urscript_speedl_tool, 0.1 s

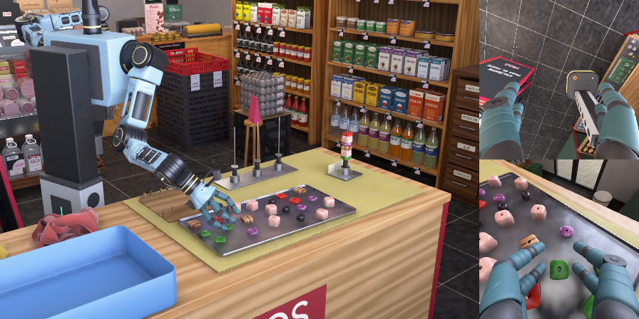R -29 706 1442, 75 65 -15, -20 0 -98, 40, tips 19 -28 131, 19 28 131, -19 28 131, -19 -28 131. L -593 448 2452, 0 100 0, 84 0 -55, 112, tips 19 66 131, 19 -66 131, -19 -66 131, -19 66 131. Base. Camera 751, 0 34 94, 100 0 0

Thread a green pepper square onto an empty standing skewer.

speedl(in_tool([-0.005, 0.000, 0.005, 0.00, 0.00, 0.00]), a=5) # right
rq_move(164) # right
set_thumb([0.000, 0.000, 0.000]) # right
set_index([0.000, 0.000, 0.000]) # right
set_middle([0.000, 0.000, 0.000]) # right
set_ring([0.000, 0.000, 0.000]) # right
speedl(in_tool([0.000, 0.000, 0.000, 0.00, 0.00, 0.00]), a=5) # left
rq_move(0) # left
set_thumb([0.000, 0.000, 0.000]) # left
set_index([0.000, 0.000, 0.000]) # left
set_middle([0.000, 0.000, 0.000]) # left
set_ring([0.000, 0.000, 0.000]) # left
set_base([0.000, 0.000, 0.00])
